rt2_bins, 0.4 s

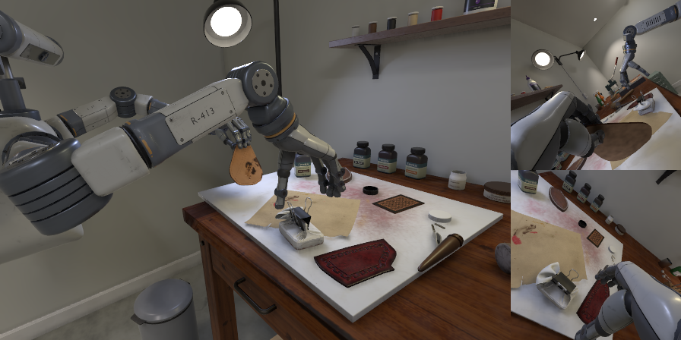R 435 -473 135, -1 0 -100, 99 -13 -1, 90, tips 15 -6 125, 21 99 125, 4 99 125, -12 100 122, -27 96 106. L 535 -110 155, 12 -70 -70, -10 70 -71, 0, tips 16 -40 122, 20 -54 124, 4 -55 124, -13 -56 121, -28 -54 109. Camera 93 -807 334, 55 78 -30, 80 -59 -6

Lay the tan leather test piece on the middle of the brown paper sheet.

0 149 155 126 128 126 102 17 128 128 128 128 128 128 128 128 128 128 128 128 128 128 128 145 56 122 128 128 177 255 128 123 126 128 132 127 129 130 127 128 129 128 128 130 128
